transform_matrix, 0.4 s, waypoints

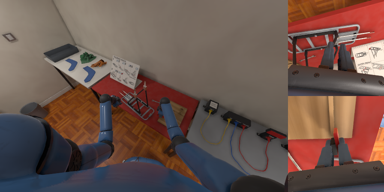R 553 -76 65, -1 0 -100, -96 27 1, 16. L 566 317 162, 48 -14 -86, 67 69 26, 15. Base. Camera 105 13 901, 61 10 -78, 17 -99 0
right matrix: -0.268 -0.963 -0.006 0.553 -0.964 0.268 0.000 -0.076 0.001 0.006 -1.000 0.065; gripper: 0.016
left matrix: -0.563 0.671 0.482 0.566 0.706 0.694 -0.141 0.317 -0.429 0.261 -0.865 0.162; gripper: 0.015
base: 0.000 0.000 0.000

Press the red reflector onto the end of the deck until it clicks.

right matrix: 0.319 -0.948 0.000 0.560 -0.948 -0.319 -0.001 -0.031 0.001 0.000 -1.000 0.067; gripper: 0.000
left matrix: -0.563 0.671 0.482 0.566 0.706 0.694 -0.141 0.317 -0.430 0.261 -0.864 0.162
base: 0.000 0.001 0.000
